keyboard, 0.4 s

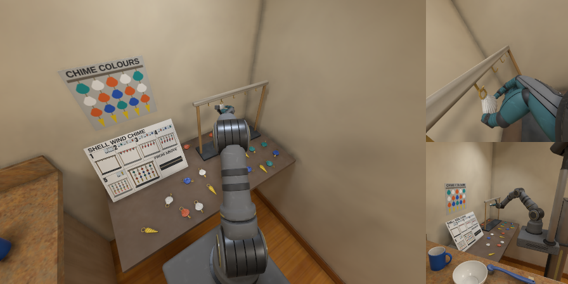R 52 516 780, -47 26 84, 87 1 49, 24, tips 14 11 104, 13 60 105, 5 37 58. Base. Head -34 45. Camera 824, 0 71 71, 100 0 0

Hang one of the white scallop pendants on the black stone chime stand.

> z4 thumb 0 -4 0 index 0 6 0
